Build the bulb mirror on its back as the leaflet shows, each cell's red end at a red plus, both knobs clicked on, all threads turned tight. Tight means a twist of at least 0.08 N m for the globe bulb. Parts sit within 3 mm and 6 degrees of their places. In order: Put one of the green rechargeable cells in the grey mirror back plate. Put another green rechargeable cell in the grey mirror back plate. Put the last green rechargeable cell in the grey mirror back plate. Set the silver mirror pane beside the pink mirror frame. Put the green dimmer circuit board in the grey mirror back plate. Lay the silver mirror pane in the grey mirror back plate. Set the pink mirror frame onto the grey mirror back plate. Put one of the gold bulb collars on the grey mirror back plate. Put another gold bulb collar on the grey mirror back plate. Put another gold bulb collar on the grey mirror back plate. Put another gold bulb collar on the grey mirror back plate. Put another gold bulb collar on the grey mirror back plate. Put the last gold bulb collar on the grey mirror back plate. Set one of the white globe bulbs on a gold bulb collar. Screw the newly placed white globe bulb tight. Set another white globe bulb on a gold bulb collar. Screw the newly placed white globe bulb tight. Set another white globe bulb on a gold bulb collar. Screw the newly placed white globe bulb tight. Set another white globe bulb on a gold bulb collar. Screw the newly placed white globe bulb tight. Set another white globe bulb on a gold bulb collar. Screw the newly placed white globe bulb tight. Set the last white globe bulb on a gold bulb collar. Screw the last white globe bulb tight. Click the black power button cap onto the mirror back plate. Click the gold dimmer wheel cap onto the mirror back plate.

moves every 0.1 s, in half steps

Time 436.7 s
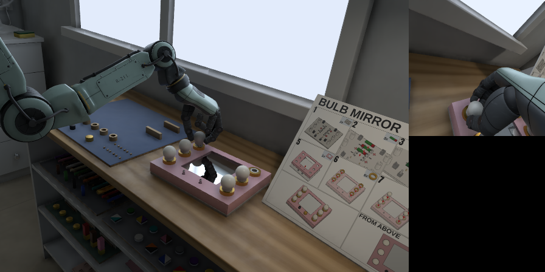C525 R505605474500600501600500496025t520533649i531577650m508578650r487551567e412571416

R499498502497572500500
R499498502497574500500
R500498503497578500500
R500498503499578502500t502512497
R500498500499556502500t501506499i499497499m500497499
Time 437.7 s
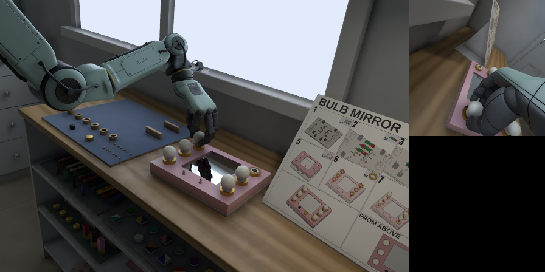C525 R505605474501600500565499424030t520531649i531580650m508580650r487551567e423561433

Rt500495500i500505500m500505500r500499502
Rt500498500i500502500m500503500r500499504
Rt500497500i500504500m500504500r500498506
Rr500499506
Rr500499507
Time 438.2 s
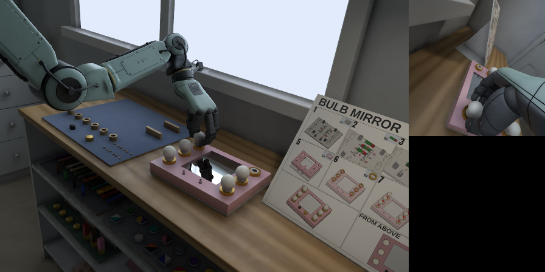C525 R505605474501600500565500424039t520527649i531585650m508585650r487549573e423560433

Rr500499506
hold
R500500500500490500500r500500502
R500500500500458500500r500500501
R500500500500430500500
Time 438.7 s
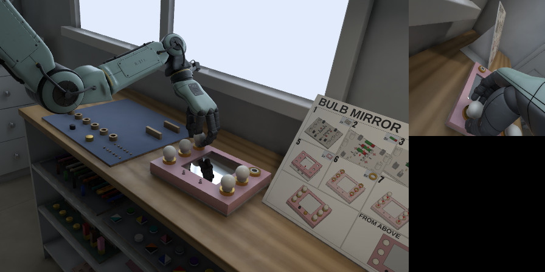C525 R505605474500600500575500434040t520526649i531586650m508586650r487549579e421563430

R498500499500422500500
R500498497500424500500
R500500500501426498500
R502500501501428498500
R500500500503432500500
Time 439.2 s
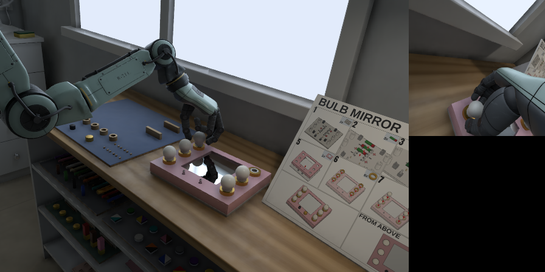C525 R505605474500600499600500501040t520526649i531586650m508586650r487548579e412571416

R500498500503434500500
R500498500501434498500
R500500500500434500500
R501500498502434501500
R501498498502436501500
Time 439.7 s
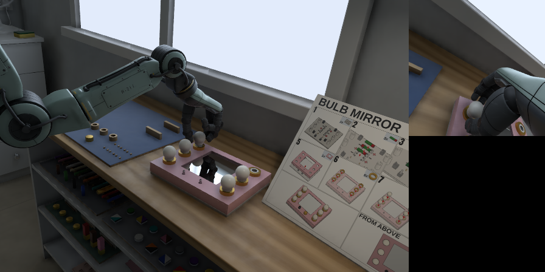C525 R505605474501600499580500560040t520526649i531586650m508586650r487548579e413572410

R500498500502436501500
R502500501502434501500
R502500501502430501500
R500498500502428501500
R501498498500426503500
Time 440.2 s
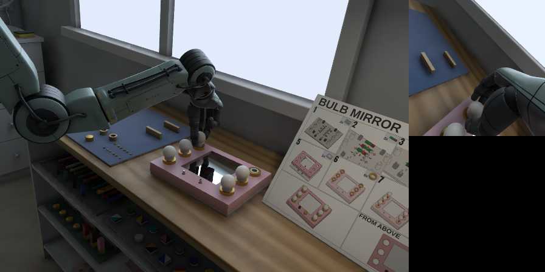C525 R505605474501600500526500596040t520526649i531586650m508586650r487548579e425568410

R503498500500422503500
R502498501500420503500
R500498500499420502500
R500498500500418500500
R500498500500422500500
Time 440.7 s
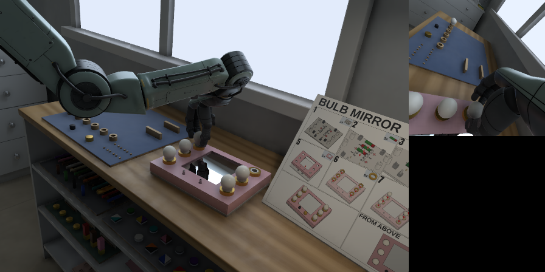C525 R505605474501600500452501587040t520526649i531586650m508586650r487548579e445554417

R502496501499430502500
R500496500499436502500
R500496500499460502500
R500498500499486502500
hold
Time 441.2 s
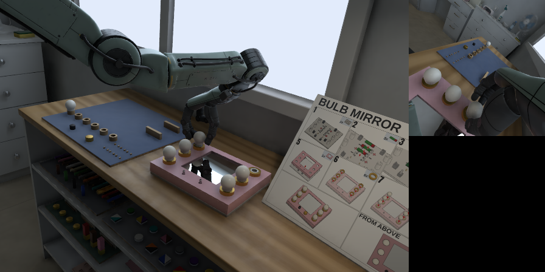C525 R505605474500600500418500557040t520526649i531586650m508586650r487548579e456540425

Rt500502500i499497500m500497500
Rt500506500i499493500m500494500
hold
Rt500505500i500493500m500494500
Rt499500500i500493500m500494500
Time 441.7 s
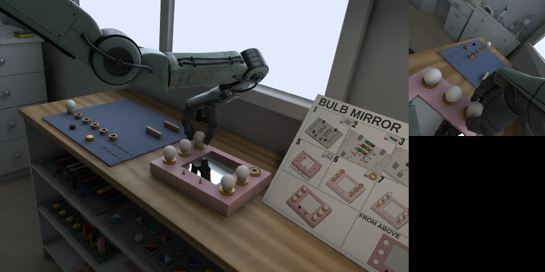C525 R505605474500600500418500557029t520531649i530579651m508579650r487548579e456540425

Ri500496499m500494499
Rt500505499m500498499
Rt501512497i500496498m500497498r500500498
Rt501517496i499494498m500495497r500500496
Rt501516496i499493498m500494497
